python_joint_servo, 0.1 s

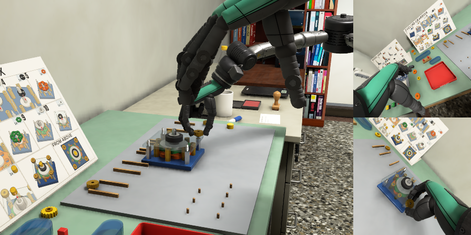R joints 136 71 -123 116 -109 53 -136, 562 -265 77, 0 -1 -100, 99 14 -1, 22, tips 16 28 125, 24 64 125, 6 65 125, -10 40 66, -21 39 59. L joints 114 82 -51 126 93 -100 43, 423 292 308, 0 0 -100, -100 0 0, 96, tips 15 12 123, 21 -106 124, 4 -106 125, -13 -107 122, -28 -104 102. Torso joints 131. Base. Camera 401 732 408, 21 -94 -28, -98 -22 1
right.servo_j([2.365, 1.244, -2.143, 2.031, -1.902, 0.921, -2.377])
right.gripper.move(0.022)
right.move_thumb(0.016, 0.028, 0.125)
right.move_index(0.024, 0.064, 0.125)
right.move_middle(0.006, 0.065, 0.125)
right.move_ring(-0.010, 0.040, 0.066)
right.move_little(-0.021, 0.039, 0.059)
left.servo_j([1.987, 1.429, -0.887, 2.204, 1.617, -1.751, 0.756])
left.gripper.move(0.096)
left.move_thumb(0.015, 0.012, 0.123)
left.move_index(0.021, -0.106, 0.124)
left.move_middle(0.004, -0.106, 0.125)
left.move_ring(-0.013, -0.107, 0.122)
left.move_little(-0.028, -0.104, 0.102)
torso.move(0.131)
base.move(0.000, 0.000, 0.000)

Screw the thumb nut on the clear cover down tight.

right.servo_j([2.359, 1.258, -2.142, 2.024, -1.879, 0.886, -2.440])
right.gripper.move(0.019)
right.move_thumb(0.015, 0.030, 0.125)
right.move_middle(0.006, 0.062, 0.125)
right.move_ring(-0.010, 0.040, 0.067)
left.servo_j([1.984, 1.429, -0.890, 2.205, 1.614, -1.748, 0.756])
